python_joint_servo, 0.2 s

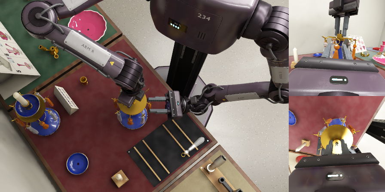R joints 90 33 -112 125 -72 -13 93, 322 -104 231, 0 0 -100, -100 5 0, 25. L joints 2 32 -82 81 41 49 -148, 296 -34 180, 50 -81 30, -85 -53 0, 36. Torso joints 914. Base. Camera 656 92 1387, -30 -13 -95, -44 90 2
right.servo_j([1.569, 0.576, -1.956, 2.174, -1.253, -0.222, 1.619])
right.gripper.move(0.025)
left.servo_j([0.036, 0.564, -1.425, 1.412, 0.718, 0.860, -2.578])
left.gripper.move(0.036)
torso.move(0.914)
base.move(0.000, 0.000, 0.000)

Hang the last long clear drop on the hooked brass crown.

right.servo_j([1.570, 0.574, -1.956, 2.176, -1.254, -0.224, 1.623])
right.gripper.move(0.000)
left.servo_j([0.024, 0.611, -1.432, 1.453, 0.716, 0.822, -2.578])
